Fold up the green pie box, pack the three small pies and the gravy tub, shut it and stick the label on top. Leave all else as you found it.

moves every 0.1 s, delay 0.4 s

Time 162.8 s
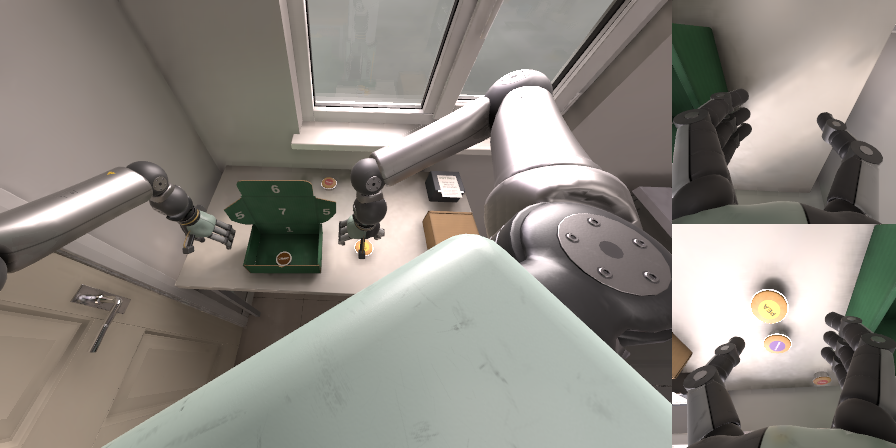C558 R521660339501597523400500505093t500443645i523554647m500554647r477554647e581555343 L397666341501600507400500505079t500549645i523452646m500453647r477453647e384561271 E470558

R484498551
R478498549e469497514
R473498546
R469497545
R468497542
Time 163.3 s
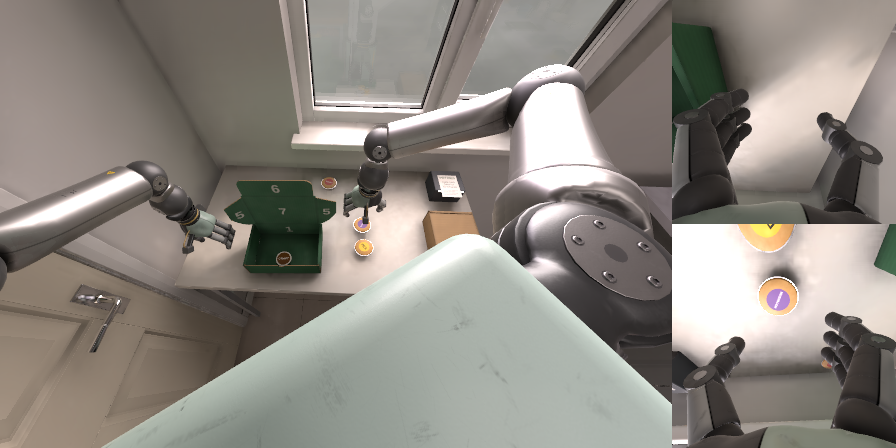C558 R523660368501597524400500505093t500443645i523554647m500554647r477554647e586552341 L397666341501600507400500505079t500549645i523452646m500453647r477453647e384561271 E470558

R468497542
R469498542e449505507
R469501541e444508504
R471507539e442515499
R478518530
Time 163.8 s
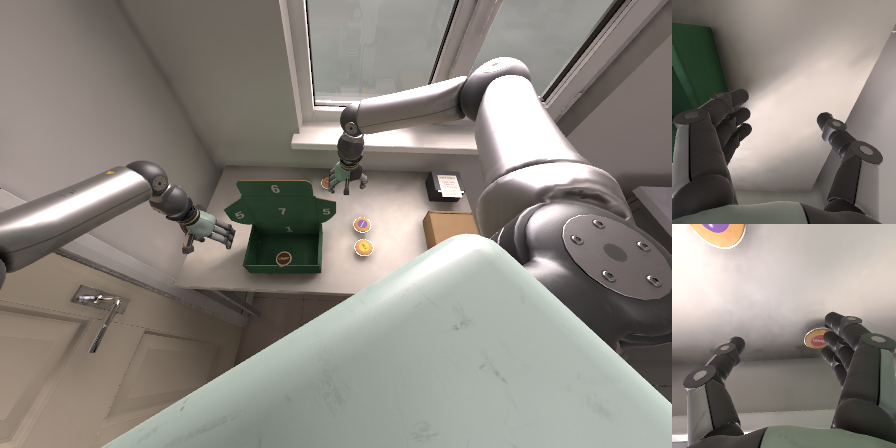C558 R510660394501597524400500505093t500443645i523554647m500554647r477554647e567553348 L397665341501600507400500505079t500549645i523452646m500453647r477453647e384561270 E470558

R488532515
R498534503
R502519499
hold
R502498498
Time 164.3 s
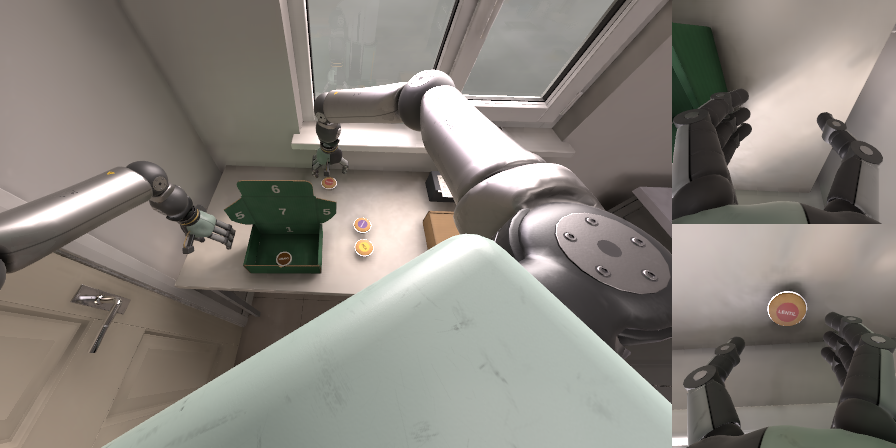C558 R495664416501597524400500505093t500443645i523554647m500554647r477554647e540559349 L397666341501600507400500505079t500549645i523452646m500453647r477453647e385561270 E470558

hold
hold
hold
R500499497
hold
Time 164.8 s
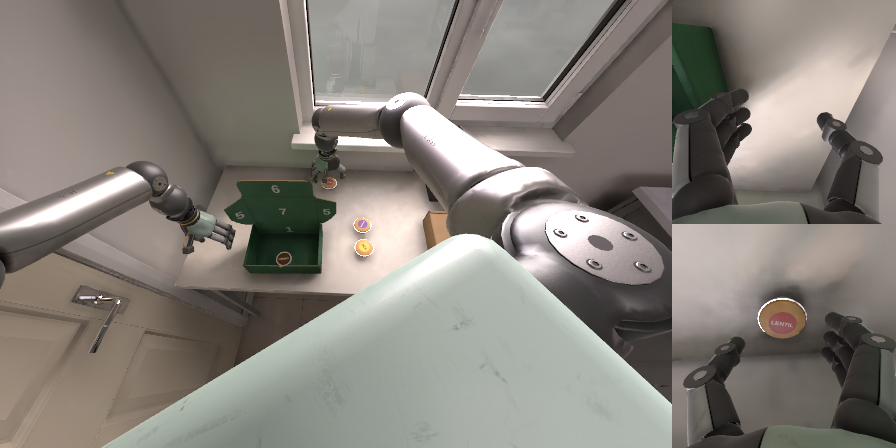C558 R494673417501597524400500505093t500443645i523554647m500554647r477554647e534566348 L397666341501600507400500505079t500549645i523452646m500453647r477453647e384561270 E470558

hold
hold
R501510502t500501500i500499500r500499500
R502521504t500505500i500496500m500496500r500496500
R501525502
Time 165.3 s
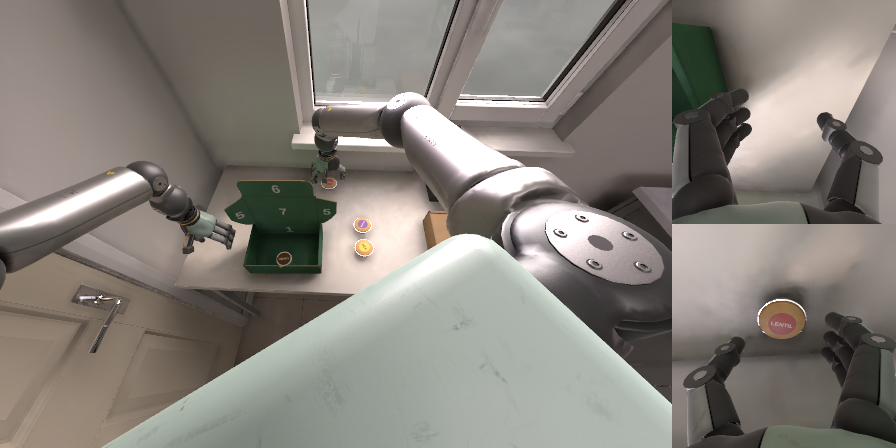C558 R494673417501597524400500505093t500443645i523554647m500554647r477554647e534566348 L397666341501600507400501505079t500549645i523452646m500453647r477453647e385561270 E470558

R501520500i500496500r500496500
R501511497t500503500i500495500m500496500r500496500
Rm500496500r500496500
R502499497t500503500i500495500m500496500r500496500
Rt500503500i500495500m500496500r500496500
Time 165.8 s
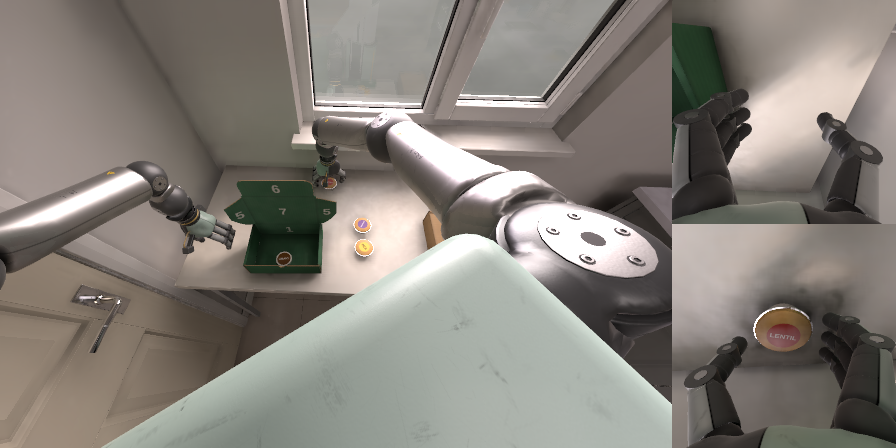C558 R494682419501597524400500505087t500447645i523551647m500551647r477550647e528573345 L397666341501600507400501505079t500549645i523452646m500453647r477453647e385561270 E470558

Rt500504500i500495500m500496500r500495500
Rt500504500i500495500m500496500r500495500
Rt500504500i500495500m500496500r500495500
Ri500495500m500495500r500495500
Rt500503500i500495501m500495500r500495500
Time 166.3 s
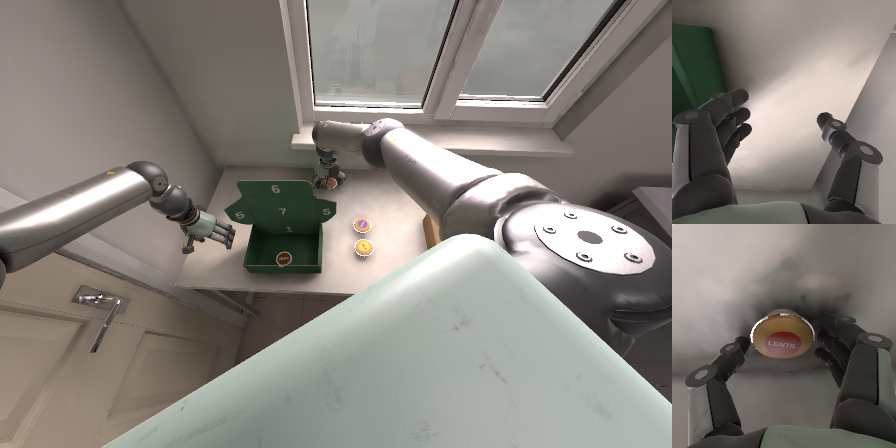C558 R494684419501597524400499505079t500450645i523546646m500546647r477545647e525576344 L397666341501600507400500505079t500549645i523452646m500453647r477453647e384561270 E470558

Rt500503500i500495501m500495500r500495500
Rt500504500i500495500m500495500r500495500
Rt500504500m500495500r500495500
Rt500504500i500495500m500495500r500495500
Rt500505500i500495500m500495500r500495500
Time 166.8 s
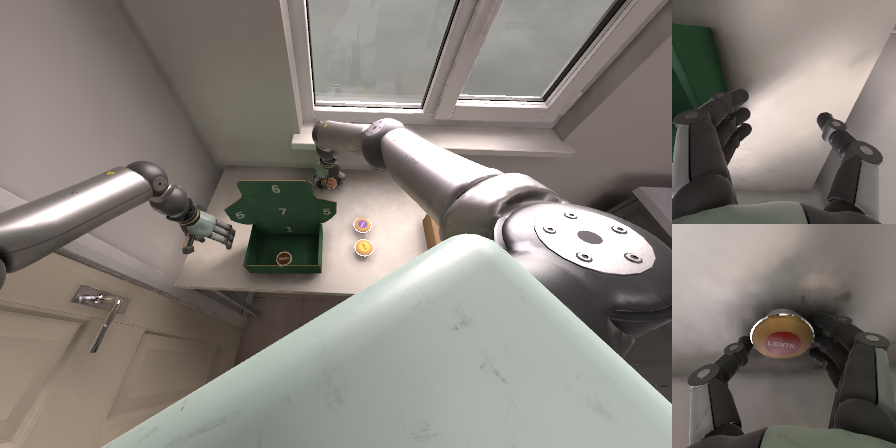C558 R494684419501597524400499505068t500454645i523542647m500540647r477538647e526576344 L397666341501600507400501505079t500549645i523452646m500453647r477453647e385561270 E470558

Rt500501500m500499500r500495500
Rt500499500i500495500r500494500
Ri500495500r500494499
Ri500495500r500494499
Ri500495500r500495500
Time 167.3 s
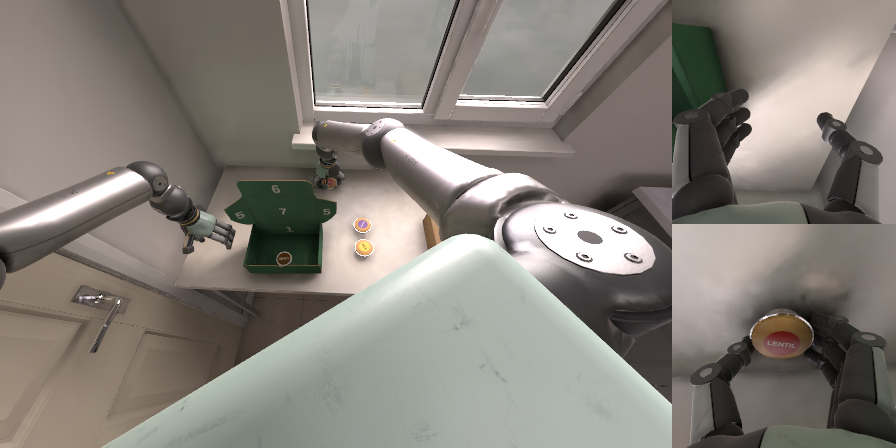C558 R494684419501597524400499505059t500459645i523538647m500535647r477531647e526576344 L397666341501600507400501505079t500549645i523452646m500453647r477453647e385561270 E470558

Ri500495500r500496500
Ri500495500r500499500
Ri500495500r500501500
Ri500495500
Ri500495500
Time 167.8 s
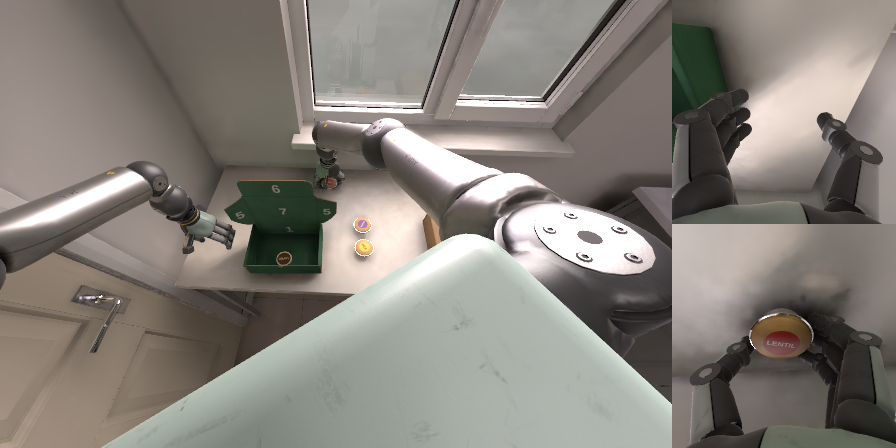C558 R494684419501597524400499505060t500457645i523534647m500535647r477524647e526576344 L397666341501600507400501505079t500549645i523452646m500453647r477453647e385561270 E470558

Ri500495500
Rt500502500i500499500m500498500r500499500
Rt500506499i500498499m500496499r500497499
hold
Rt500506499i500497499r500497499
Ri500496500r500497500
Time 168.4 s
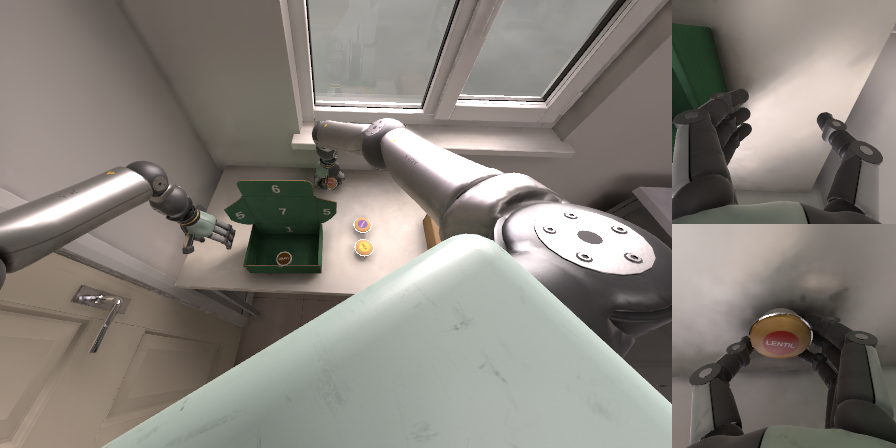C558 R494684419501597524400499505061t500457645i523531647m500535647r477524647e526576344 L397666341501600507400501505079t500549645i523452646m500453647r477453647e385561270 E470558

Rt500505500i500495500m500497500
R501496497m500496500
R501479497
R502459497
R505446494e529459516
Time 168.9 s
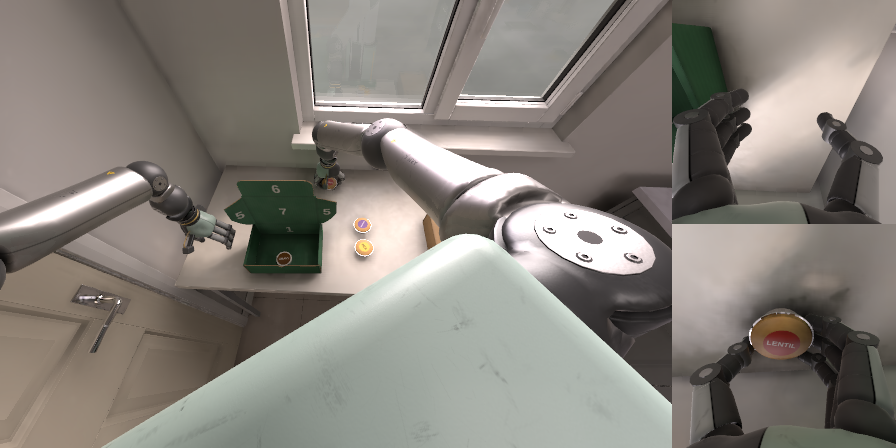C558 R494684419501597524400499505057t500459645i523531646m500534647r477522646e526576343 L397666341501600507400501505079t500549645i523452646m500453647r477453647e385561270 E470558

R509448487
R517460474
R525477462
R530490455
R531498454e542492496
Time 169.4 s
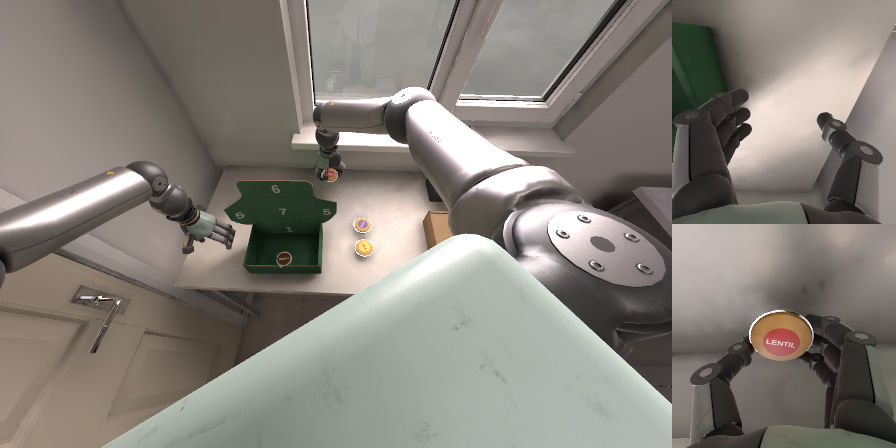C558 R495667417501597525400500505056t500459645i523530647m500533647r477520646e536564348 L397666341501600507400501505079t500549645i523452646m500453647r477453647e384561270 E470558

R532502452
R530501452
R529501451
R527501451
R524501449e527500489
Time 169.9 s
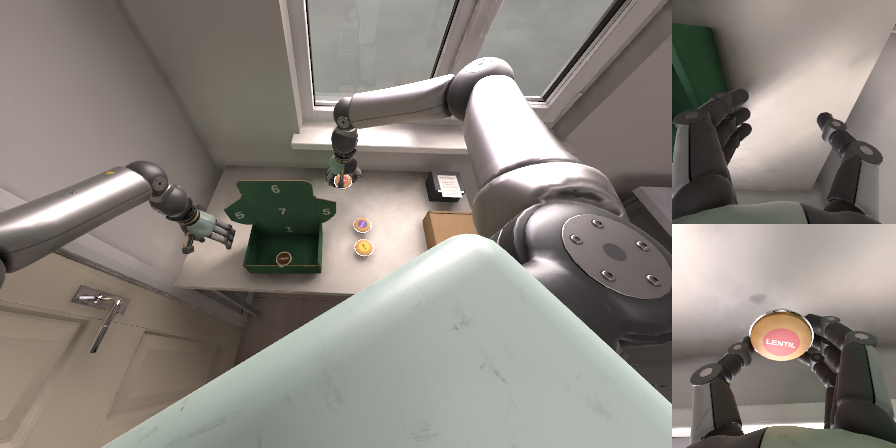C558 R509659396501597525400500505056t500459645i523530647m500533647r477520646e563553349 L397666341501600507400500505079t500549645i523452646m500453647r477453647e384561270 E470558

R519501447e519500490
R512500445e513502493
R506500444e506504497
R499499444e493505502
R490499446e477506509
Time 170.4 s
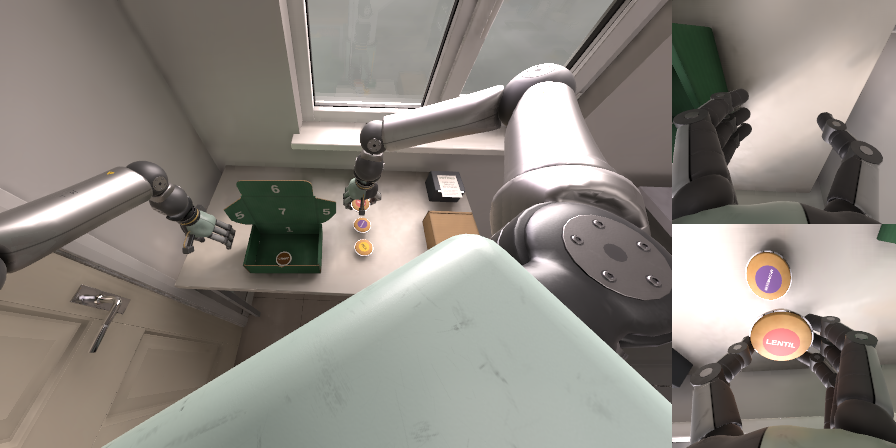C558 R523660370501597525400499505056t500459645i523530647m500533647r477520646e584552342 L397666341501600507400500505079t500549645i523452646m500453647r477453647e384561271 E470558

R474500456e456507518
R459499469e439506521
R449499485e434504518
R445499498e437503511
R445499505e442499506
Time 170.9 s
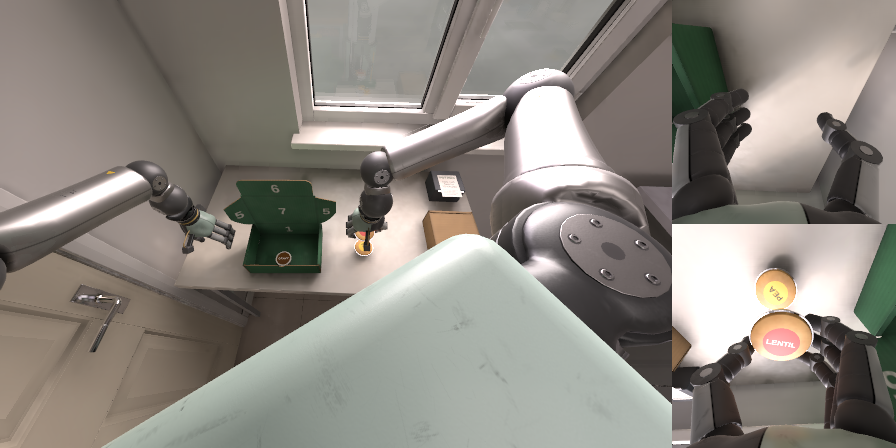C558 R521660341501597525400500505056t500459645i523530647m500533647r477520646e584554342 L397665341501600507400500505079t500549645i523452646m500453647r477453647e384561271 E470558

R445499507e443492503
R445499508e446492499
R445498509e450497495
R445498509e455501493
R446499509e456503490
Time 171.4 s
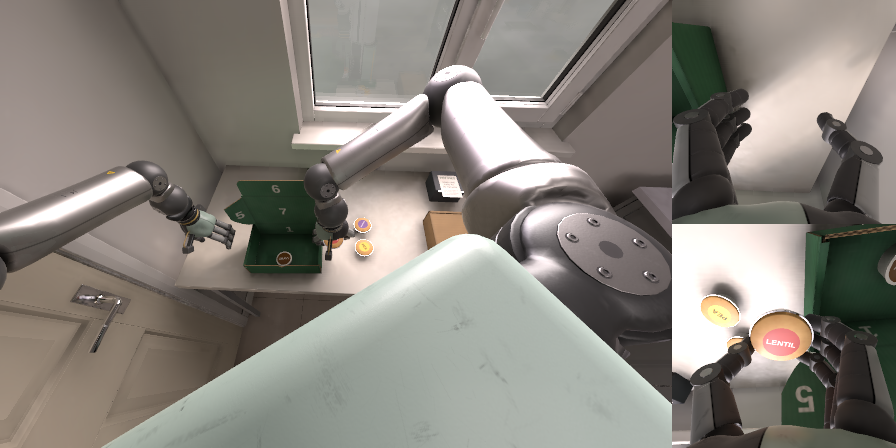C558 R494661338502597524400500505056t500459645i523530647m500533647r477520646e553556350 L397666341501600507400501505079t500549645i523452646m500453647r477453647e385561271 E470558

R449499508e458503488
R454499507
R473499504
hold
hold
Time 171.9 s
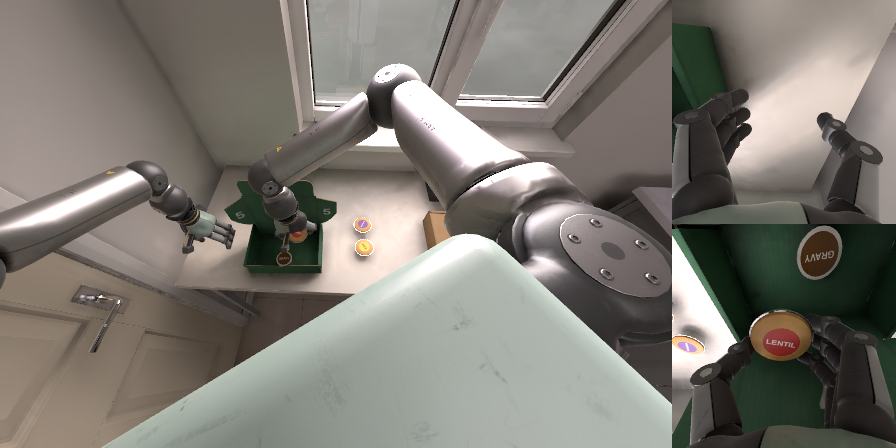C558 R465661344502597524400500505056t500459645i523530647m500533647r477520646e526554348 L397666341501600507400501505079t500549645i523452646m500453647r477453647e385561271 E470558

hold
hold
hold
hold
R501499500
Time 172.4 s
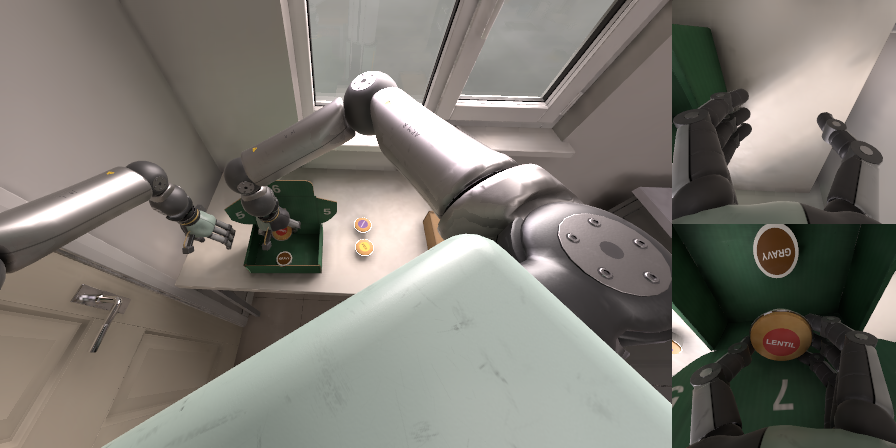C558 R455661346501597525400500505056t500459645i523530647m500533647r477520646e516556345 L397666341501600507400501505079t500549645i523452646m500453647r477453647e385561271 E470558

hold
hold
hold
R500513501
R499527503
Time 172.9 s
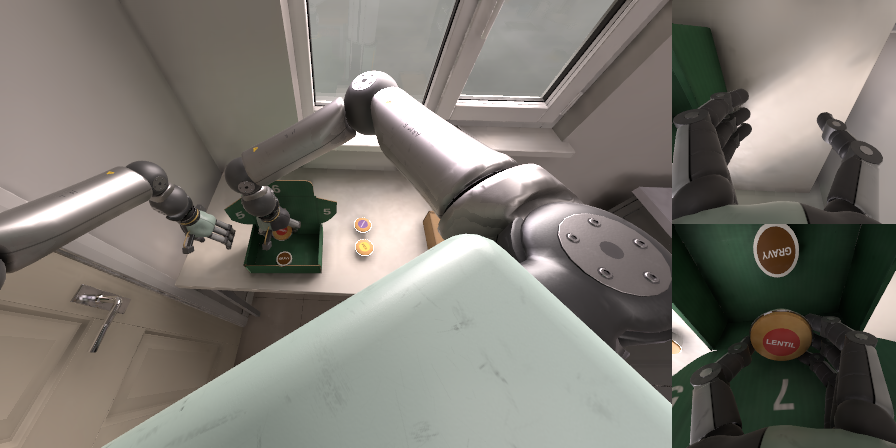C558 R455661347501597525400500505056t500459645i523530647m500533647r477520646e516556345 L397666341501600507400501505079t500549645i523452646m500453647r477453647e385561271 E470558

R499532502
R500530501
R501528499
R501525499e493514494
R501519499
R501514499
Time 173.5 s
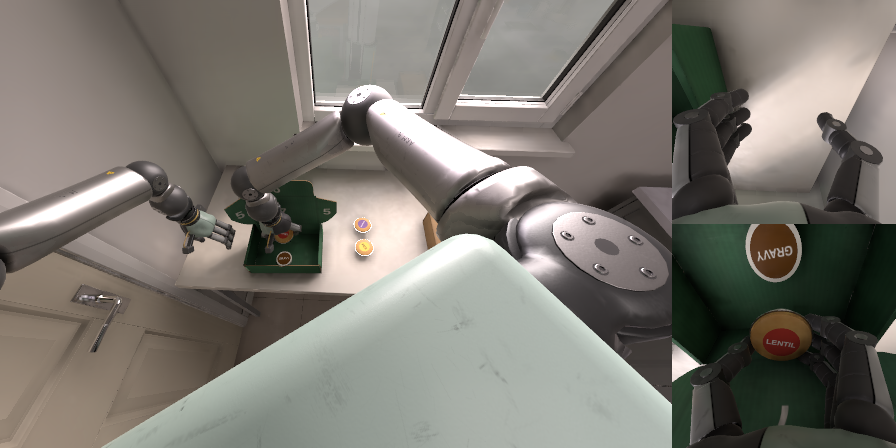C558 R455670348502597525400500505056t500459645i523530647m500533647r477520646e515562344 L397666341501600507400501505079t500549645i523452646m500453647r477453647e385561271 E470558

R500507499
hold
Rt500506499r500498499
R502500499
R501499499500500500500
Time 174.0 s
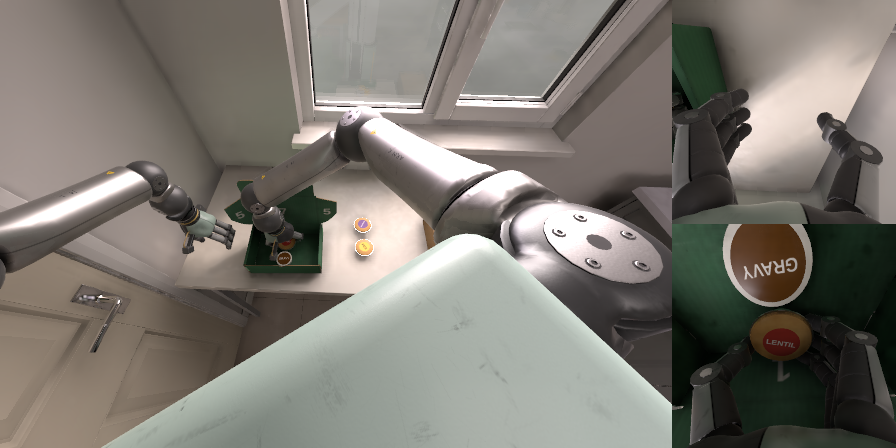C558 R455683348501597525400500505056t500459645i523530647m500533647r477520646e512569341 L397666341501600507400501505079t500549645i523452646m500453647r477453647e385561271 E470558

hold
Ri500495499
hold
Rt500503500r500499500
Rt500501500i500498500m500499500
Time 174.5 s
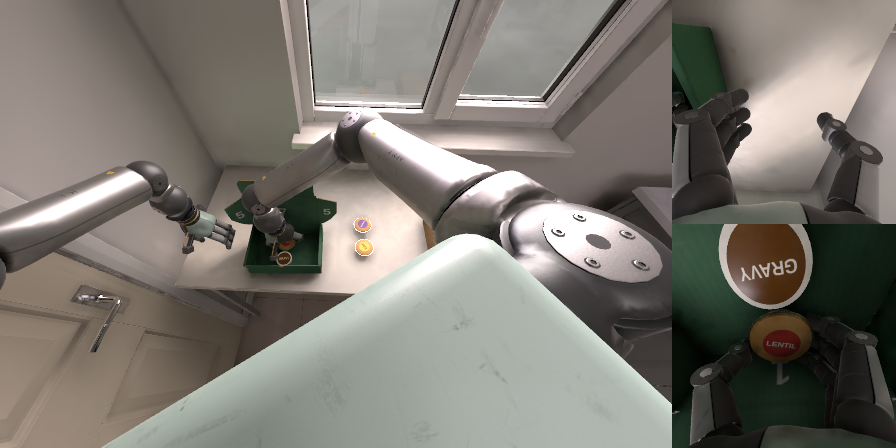C558 R454683348501597524400500505055t500460645i523530646m500533647r477519646e512569341 L397666341501600507400501505079t500549645i523452646m500453647r477453647e385561271 E470558

Rt500499500i500501500m500501500r500501500
hold
Rt500499500i500501500m500501500r500502500
Rt500499500i500502500m500502500r500502500
Rt500498500i500503500m500503500r500503500
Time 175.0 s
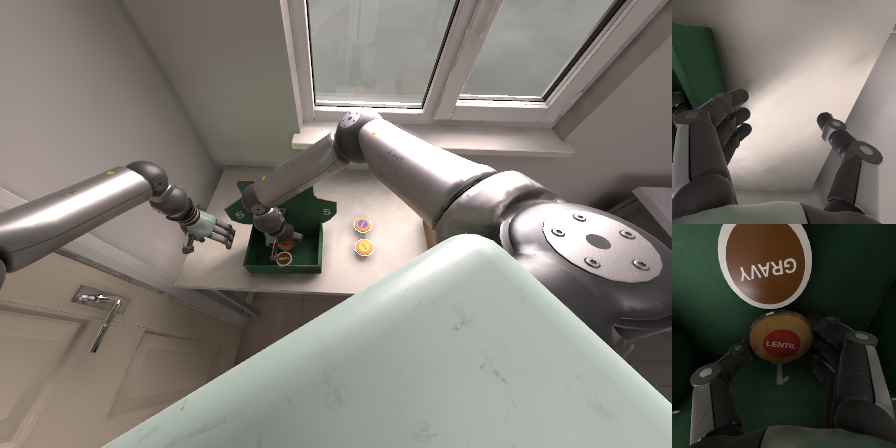C558 R454683348501597525400500505055t500460645i523530646m500532647r477519646e512569341 L397666341501600507400501505079t500549645i523452646m500453647r477453647e385561271 E470558

Rt500494500i500509500m500507500r500508500
Rt500490500i500515500m500509500r500515501
Rt500489501i500519500m500511500r500520501
Rt500488500i500521499m500511499r500523500
Rt500489500i500517499m500512500r500519500
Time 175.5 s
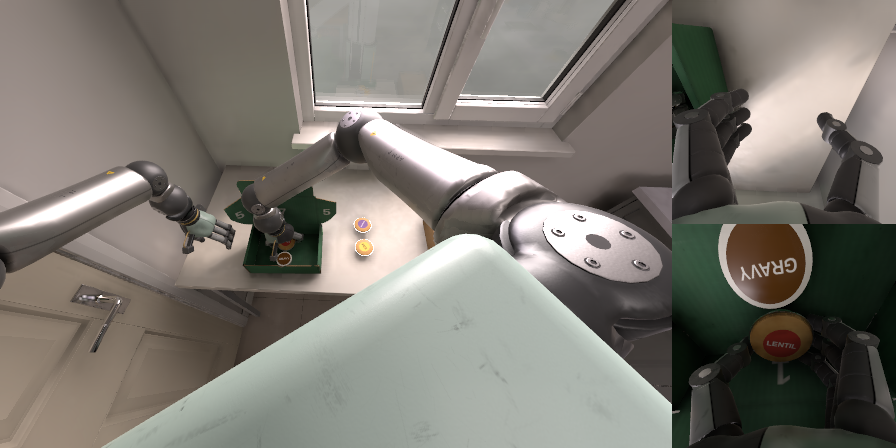C558 R454683348501597524400500505059t500458645i523532646m500535647r477522646e512569341 L397666341501600507400501505079t500549645i523452646m500453647r477453647e385561271 E470558

Ri500505500m500508500r500513500
Rt500497500i500498501
hold
Rt500502500
Rt500502500
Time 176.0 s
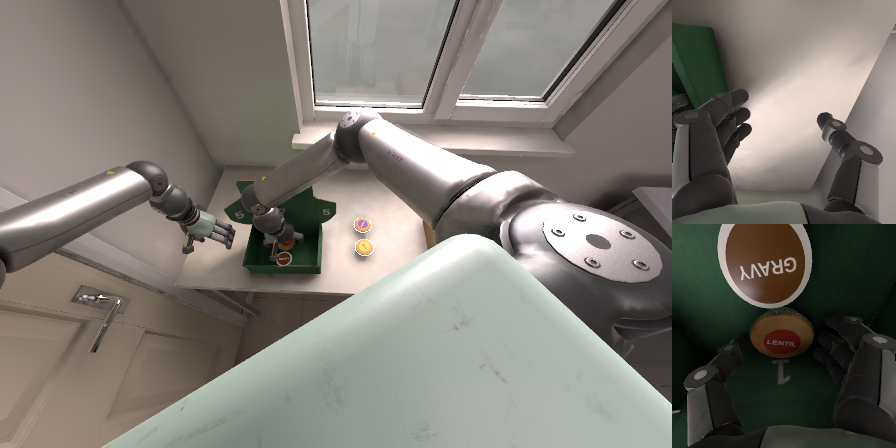C558 R454683348501597525400500505087t500445645i523556646m500549647r477548647e512569341 L397666341501600507400501505079t500549645i523452646m500453647r477453647e385561271 E470558

Rt500502500i500499500
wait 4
R501498500
R501484499
R501466497
R505455496500499500500
R511452494499498499500e513470510
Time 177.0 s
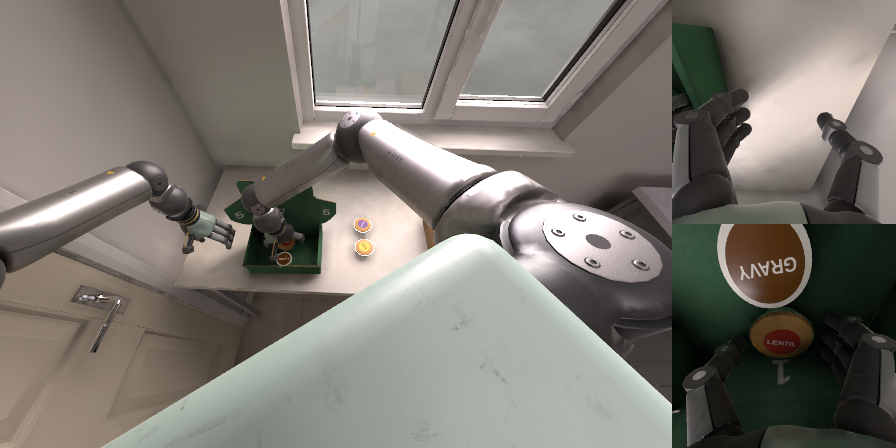C558 R454683348501597525400500505092t500444645i523554647m500553647r477554647e512569341 L397666341501600507400501505079t500549645i523452646m500453647r477453647e385561271 E470558

R524461493497496499500e523472512
R539475491495492499500
R550490491495490498500
R553497490494489498500
R553500490494489499500
